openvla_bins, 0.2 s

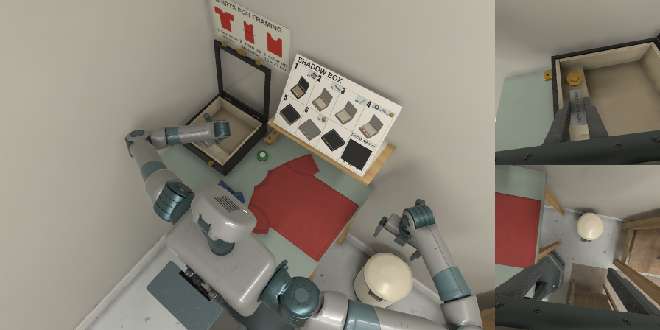R 522 283 1271, 9 49 86, 78 51 -37, 128. L -201 -126 1757, -35 9 93, 67 -67 32, 27. Base. Camera 1565, -9 -49 -87

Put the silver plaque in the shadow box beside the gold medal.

128 128 128 128 128 128 255 127 139 149 128 127 126 0 128 128 128
